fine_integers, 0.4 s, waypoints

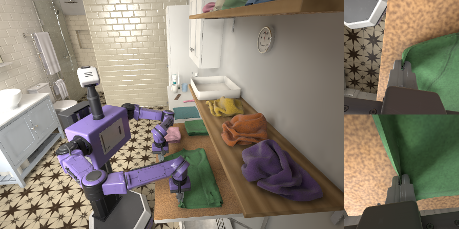R 607 -143 882, 1 0 -100, 86 51 1, 3. L 411 60 885, 0 0 -100, 90 44 0, 3. Base. Camera 808 -669 1647, -35 81 -47, 93 38 -3
60701,-14327,88201,15568,27215,35,346,41092,6046,88483,-16611,-26638,26,340,0,0,0

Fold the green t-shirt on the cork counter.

56590,-16097,88304,15979,27097,-24,605,37068,4422,88696,-16586,-26630,41,573,-9,0,0
